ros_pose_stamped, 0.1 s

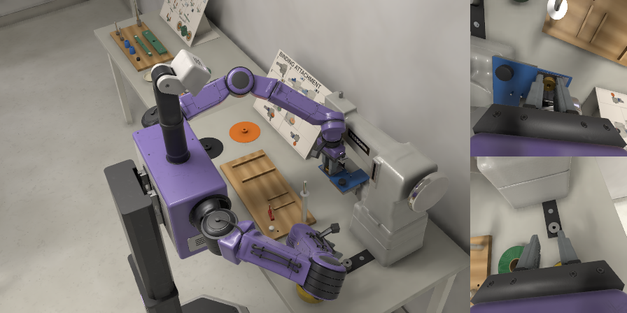R 456 -224 116, 64 3 -77, 4 -100 0, 34. L 591 35 215, 0 0 -100, -17 99 0, 23. Base. Camera -204 -1096 1627, 26 67 -70, 91 -42 -6
right_pose: {position: {x: 0.4557, y: -0.2242, z: 0.1163}, orientation: {x: -0.940, y: -0.020, z: -0.342, w: 0.009}}
right_gripper: {position: 0.0345}
left_pose: {position: {x: 0.5914, y: 0.0346, z: 0.2148}, orientation: {x: -0.086, y: 0.996, z: 0.000, w: 0.001}}
left_gripper: {position: 0.0227}
base: {forward: 0.0000, left: 0.0000, turn_left: 0.000}

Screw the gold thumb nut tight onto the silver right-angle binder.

right_pose: {position: {x: 0.4550, y: -0.2240, z: 0.1171}, orientation: {x: -0.939, y: -0.020, z: -0.342, w: 0.008}}
left_pose: {position: {x: 0.5903, y: 0.0349, z: 0.2147}, orientation: {x: 0.036, y: 0.999, z: 0.000, w: 0.001}}
left_gripper: {position: 0.0000}
base: {forward: 0.0000, left: 0.0000, turn_left: 0.001}
